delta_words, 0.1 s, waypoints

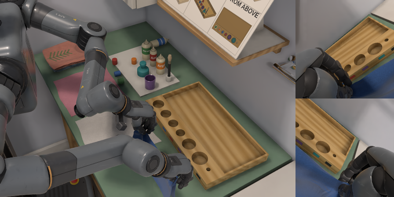R 70 849 552, 1 100 2, 88 -2 47, 0, tips 18 47 120, 25 59 125, 6 57 124, -13 51 121. L -18 827 718, 3 100 2, -87 3 -48, 0, tips 19 -44 121, 25 -59 123, 6 -50 126, -13 -49 121. Camera 991, -1 69 72, 100 1 0

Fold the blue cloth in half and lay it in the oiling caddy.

R right 7 up 3 away 22 tipnear 1 ccw 1 tipleft 1t504524487i498477490m500491496r500500500 L right 7 up 5 away 22 tipnear 1 tipleft 1t503472485i499516494m500513493r500499500
